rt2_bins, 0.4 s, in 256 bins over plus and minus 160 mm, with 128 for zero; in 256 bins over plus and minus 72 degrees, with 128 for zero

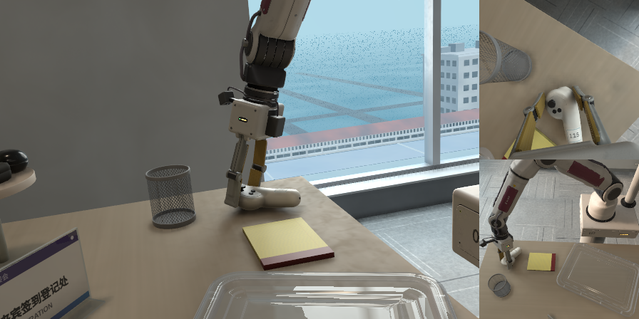R 314 -508 31, 26 -8 -96, -68 -73 -12, 64. Camera 469 354 325, -17 -95 -25, -97 20 -10

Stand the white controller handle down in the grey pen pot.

0 144 131 184 127 110 141 157
